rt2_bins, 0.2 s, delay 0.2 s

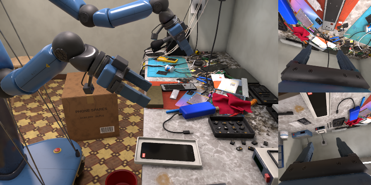R 629 -369 203, 85 -5 -53, 5 100 0, 76. L 804 64 192, 56 4 -83, -13 99 -4, 85. Camera 631 -881 474, -3 88 -47, 100 3 0

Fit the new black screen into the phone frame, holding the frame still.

0 127 128 115 128 128 128 49 128 128 115 128 128 128 24
